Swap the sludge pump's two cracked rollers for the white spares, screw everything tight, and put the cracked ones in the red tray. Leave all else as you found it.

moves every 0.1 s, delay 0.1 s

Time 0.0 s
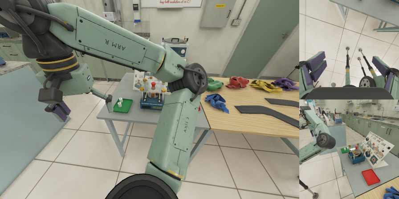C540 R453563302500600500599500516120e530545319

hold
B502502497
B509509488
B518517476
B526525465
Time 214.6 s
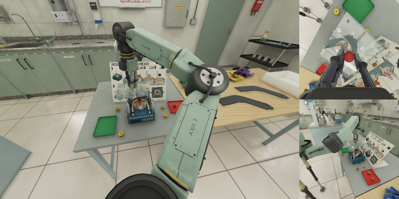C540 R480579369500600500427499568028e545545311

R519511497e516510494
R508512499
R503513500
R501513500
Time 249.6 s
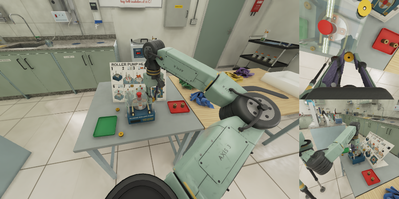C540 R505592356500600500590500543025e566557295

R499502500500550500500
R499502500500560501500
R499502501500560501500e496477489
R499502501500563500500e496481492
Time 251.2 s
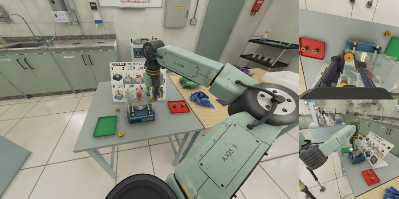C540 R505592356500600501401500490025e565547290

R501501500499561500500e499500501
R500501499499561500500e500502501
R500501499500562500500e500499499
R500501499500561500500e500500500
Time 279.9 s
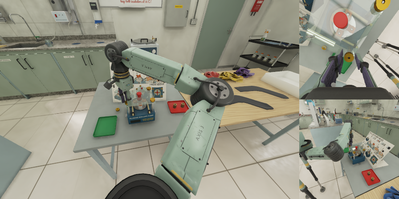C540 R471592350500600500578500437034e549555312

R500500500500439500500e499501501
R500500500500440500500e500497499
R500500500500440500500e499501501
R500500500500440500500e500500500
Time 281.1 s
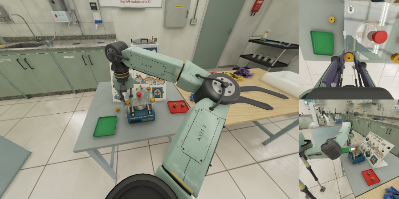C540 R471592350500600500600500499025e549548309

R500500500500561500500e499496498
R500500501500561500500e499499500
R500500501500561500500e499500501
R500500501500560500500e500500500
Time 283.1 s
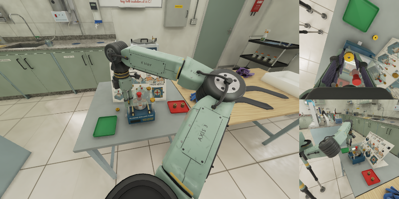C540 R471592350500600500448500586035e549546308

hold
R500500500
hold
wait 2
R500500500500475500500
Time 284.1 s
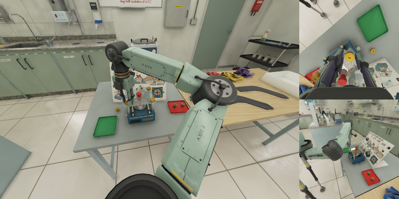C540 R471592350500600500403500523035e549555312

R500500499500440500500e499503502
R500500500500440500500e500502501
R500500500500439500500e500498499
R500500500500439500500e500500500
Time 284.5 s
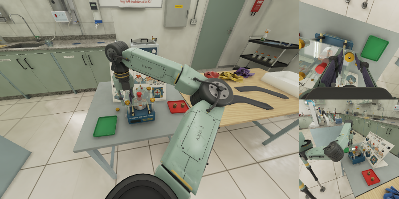C540 R471592350500600500422500438034e549555312

R500500500500440500500e500500500
R500500500500440500500e500502501
R500500500500440500500e500497499
R500500500500440500500e500502501
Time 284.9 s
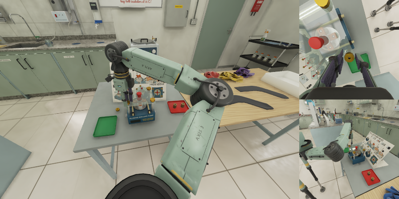C540 R471592350500600500499500400034e549555312

R500500500500439500500e499499500
R500500500500439500500e500501500
R500500500500439500500e500498499
R500500500500439500500e500498499
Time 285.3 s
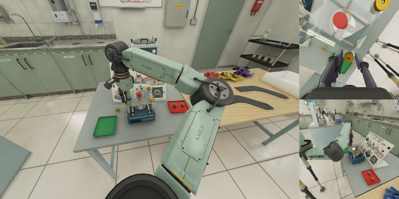C540 R471592350500600500578500437034e549555312

R500500500500439500500e500499500
R500500500500438500500e500502501
R500500500500440500500e499501501
R500500500500439500500e499506503
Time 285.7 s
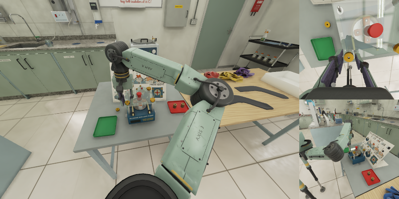C540 R471592350500600500598500522034e549555312

R500500500500443500484e499501501
R500501500500463500500
R500500500500487500500
R500500500500521500500e500489495
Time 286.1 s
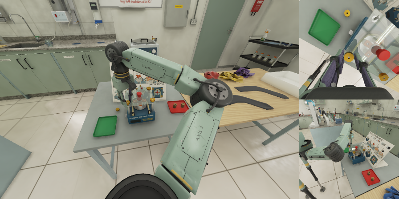C540 R471592350499600500572500569026e549556313

R500500500500547499500
R500500500500559499500
R500500500500562500492
R500500500500561500500e500489494
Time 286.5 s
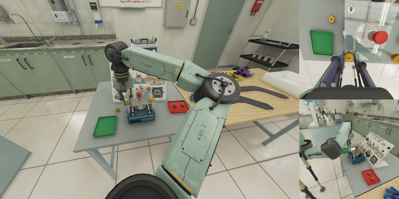C540 R471592350500600500600500499025e549547309

R500500500500560500500e501499499
R500500500500561500500e500498499
R500500500500560500500e500500500
R500500501500561500500e500498499
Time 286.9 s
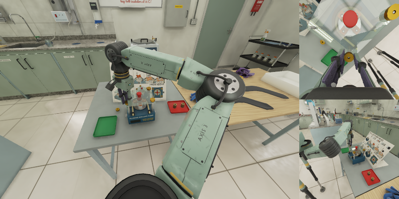C540 R471592350500600500561500421025e549547308

R500500501500560500500e500500500
R500500501500562500500e500504502
R501500501500561499500e500500500
R501500501500561499500e500500500
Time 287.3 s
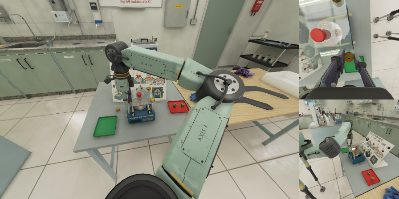C540 R471592350500600500476500403025e549547308

R501500501500560499500e500499500
R501500501500562500500e499499500
R501500501500561500500e500500500
R501500501500561499500e500500500
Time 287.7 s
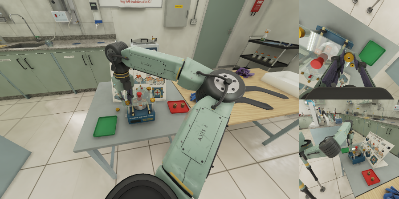C540 R471592350499600500410499457025e549547308

R501500501500561499500e500502501
R502500501500561499500e500502501
R502500500500561499500e500499499
R502500500500562499500e500499500
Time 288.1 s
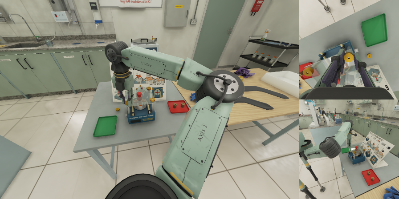C540 R471592350499600500410499543025e549547308

R502500500500558499500e500497499
R502500500500538499500
R501500500500512499510
R501500500500480499509
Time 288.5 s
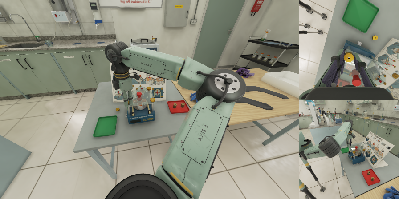C540 R471593350500600500447499585025e549546308

R501500500500453500500
R500500500499441500500
R500500500500439500500
R500500499500439500500e499510505
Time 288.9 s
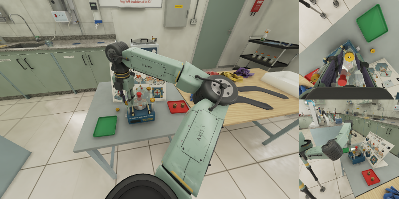C540 R471593350499600500403499524034e549554312

R501500500500439500500
R500500500500439500500e499501501
R499500500500439500500e499498500
R500500500500441500500e500497499
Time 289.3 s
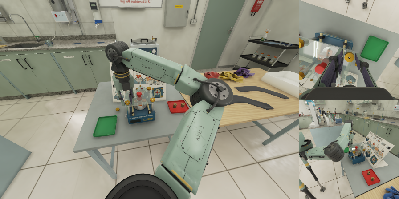C540 R471592350500600500421500438034e549555312

R500500500500440500500e499501501
R500500500500440500500e500500500
R500500500500439500500e500498499
R500500500500439500500e500500500
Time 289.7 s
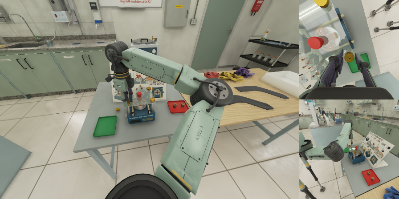C540 R471592350500600500499500400034e549555312

R500500500500439500500e500500500
R500500500500439500500e500502501
R500500500500440500500e501497498
R500500500500439500500e500500500
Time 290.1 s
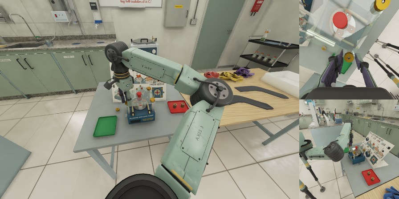C540 R471593350500600500578500437034e549555312

R500500500500439500500e500498499
R500500500499438500500e500503501
R500500500500440500500e500500500
R500500500500439500500e500506503
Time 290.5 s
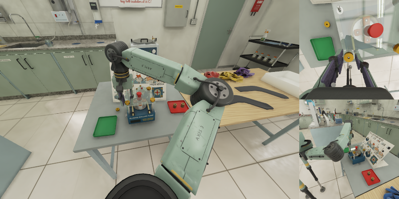C540 R471592350500600500598500522034e549555312

R500500500500444500481e500507503
R500500500500463500500
R500500500500484500500
hold
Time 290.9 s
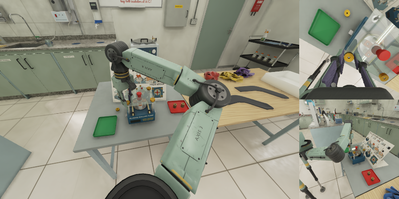C540 R471592350500600500571500570027e549557313

hold
R501500500500524500500e501488494
R501500500500548500500
R501500500500557500500
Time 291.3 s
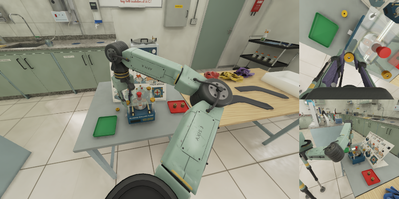C540 R471592350500600500590500544025e549554312

R501500500500558500500
R501500500500559500500e499482491
R501500500500559500500e499489495
R501500500499558500500e500499500
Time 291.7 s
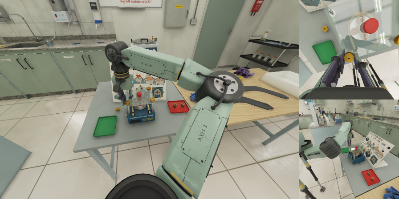C540 R471592350500600500592500462025e549547308

R501500500499559500500e499498500
R500500500500559499500e499501501
R500500500500557499500
R500500500500558500500e500500500
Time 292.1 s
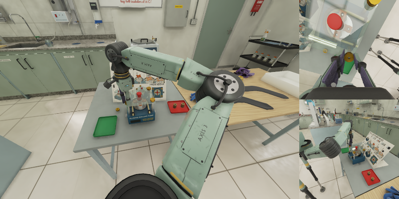C540 R471592350500600500531500405025e549546308

R501500500500558500500e500500500
R501500501500557500500e500500500
R501500501500557500500e500501501
R501500501500558500500e500499500
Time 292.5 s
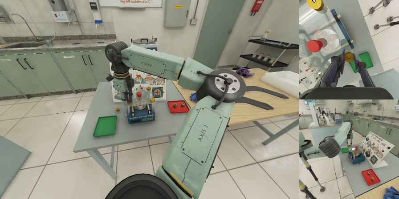C540 R471593350500600500449500414025e549547308

R501500501500558500500e500501501
R501500501500557500500e499499500
R501500501500558500500e499501501
R501500501500559500500e500501500
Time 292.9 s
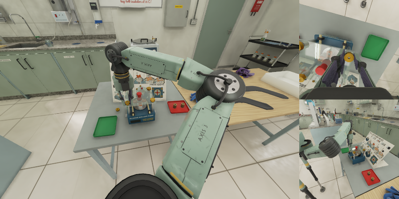C540 R471593350500600500404500472025e549547308

R501500501500558500500e500500500
R501500501500559500500e500502501
R501500501500558500500e500499499
R501500501500558500500e500501500
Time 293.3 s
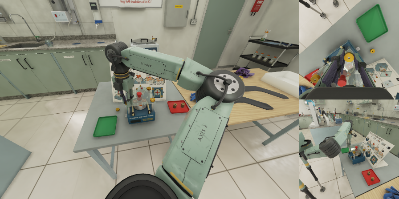C540 R471593350500600500422500563025e549547308

R501500500500558500500e500496498
R502500500500559499500e500498499
R501500500499555499500e499494497
R500500500500536500500
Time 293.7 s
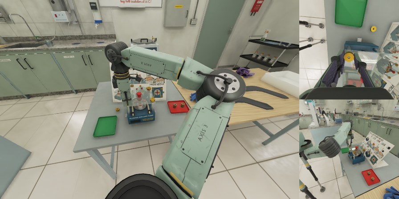C540 R471593350500600500493500600026e549545307

R500500500500517500500
R500500500500506500500
hold
hold
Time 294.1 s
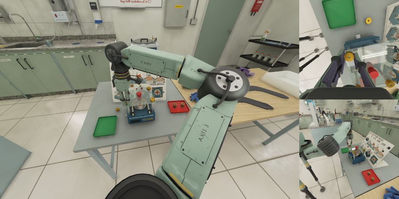C540 R471592350500600500507500600025e549544306

R499500500500502500510
R499500500500502500509
hold
hold
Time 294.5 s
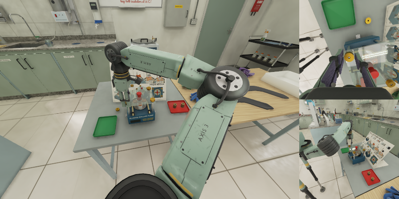C540 R471593350500600500509500600034e549544306

R501498500500500500507
R500491500
R498483502
R489483510
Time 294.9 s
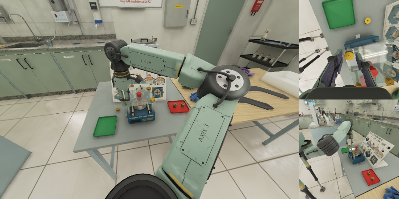C540 R470589351500600500509500600041e548542306

R479489520500497500500
R470498528500485500500
R465505531500470500500e464517532
R465515531500456500500
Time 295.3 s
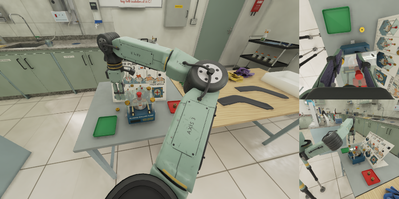C540 R459587361500600499487501599041e535544316

R468524529501446500500
R473532525501443501500
R478538521501441501500
R483545516501440501500
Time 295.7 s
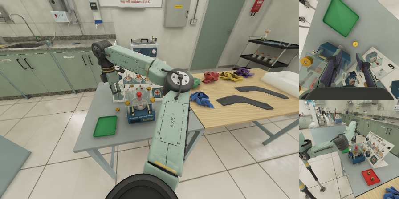C540 R447600373500600499418501557041e523557327

R488546511501442501500
R492548506501441501500
R496546503501445500500
R499537501501462500500
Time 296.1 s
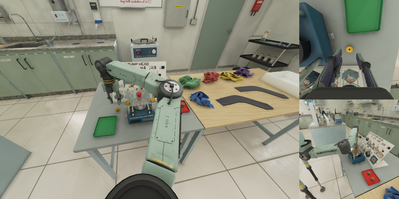C540 R444619376500600500403500477041e521569331

R500524501500482501500
R500512500
R500504500500499500500
R500500500
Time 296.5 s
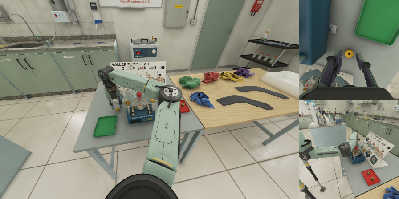C540 R444626376500600500408500461041e522573331

hold
R500501500
R500506500
R500511499
R500513500
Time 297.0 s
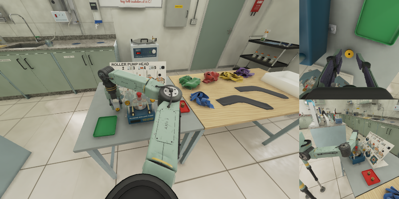C540 R444628376500600500408500461041e522574331

R500511500
R500507500
hold
hold
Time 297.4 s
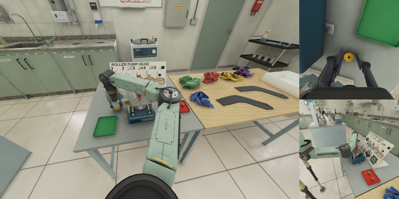C540 R443632376500600500408500462041e522576332

R500499500500500500478
R500500500
hold
R500501500
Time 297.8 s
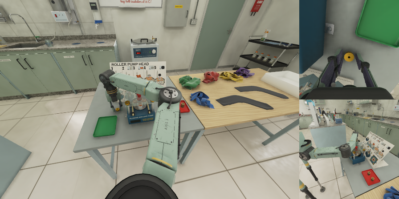C540 R443632376500600500408500462030e522576332

hold
hold
R500501500500500500492
hold
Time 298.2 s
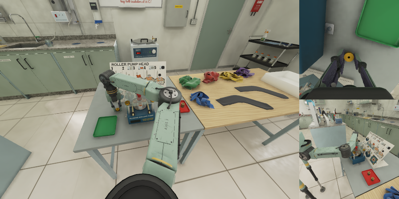C540 R443632376500600500408500462026e522576332

hold
hold
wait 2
R500490500
R500479500
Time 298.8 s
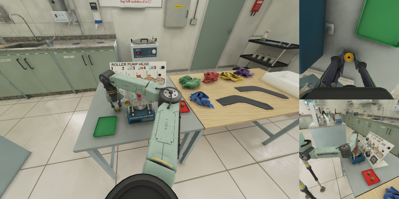C540 R443630376500600500408500462026e522575331

R501468500
R501464501500496500500e498485498
R502466500500479500500e497489499
R502470500500460500500
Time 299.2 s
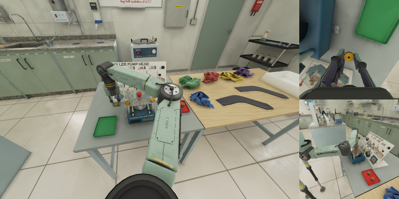C540 R444616376500600500413500450026e521569331

R503474501500449500500e499485497
R504474501500446500500e499479496
R506475501500446500500
R508475501500445500500
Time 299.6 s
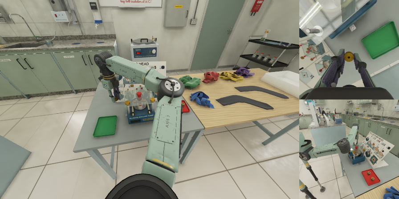C540 R446605376500600500474500403026e521563330

R509477501500446500500e502483495
R510476502500444500500e503482494
R512476502500446500500
R514479502500446500500
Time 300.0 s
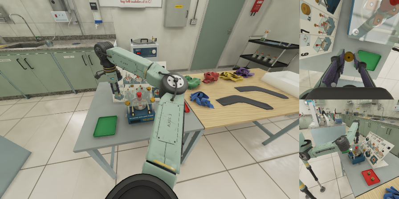C540 R450595377499600500551500414026e522558328

R516480502500445499500e506489494
R518481502500445499500e507488493
R521483503500445500500e509494495
R521486504499445500500e509498496
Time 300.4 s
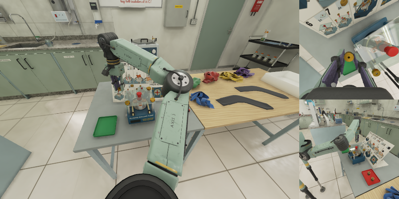C540 R458586378500600500597500478026e526554325

R522491504500444500500e512493493
R520496502500448500500e512496494
R513503501500465500500
R504510501500483499500
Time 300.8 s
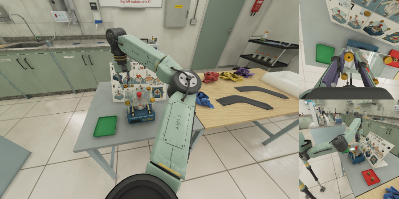C540 R466584379499600500590501543026e530553323

R500514501500494499500
R500514500
R501513500
R500511500
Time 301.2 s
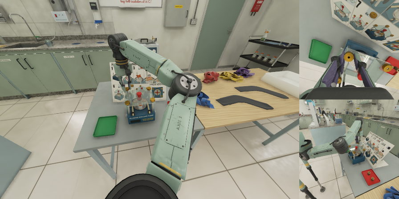C540 R466590379500600500586500551026e532557324

R499507500
hold
hold
R500502500500525500500
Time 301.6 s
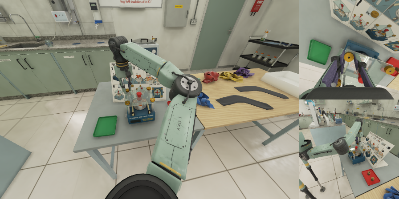C540 R466592379500600500586500551026e532557324

R499502500500550500500
R499502500500559500500
R500502501500560500500
R500502501500561500500
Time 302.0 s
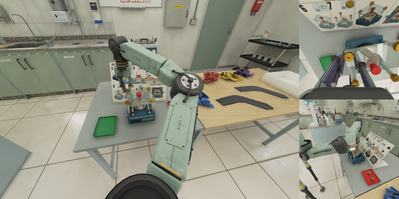C540 R466592379500600500597500475026e532554322

R500502501500563500500
R500502501500562500500
R500502501500561500500
R500501501500563499500
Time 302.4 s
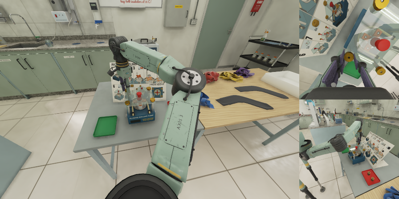C540 R466592379500600500541500409026e532549321

R500501501500562499500e499491496
R501501501500562500500e500496498
R501501501500560500500e500498499
R501501501500561499500e501502500
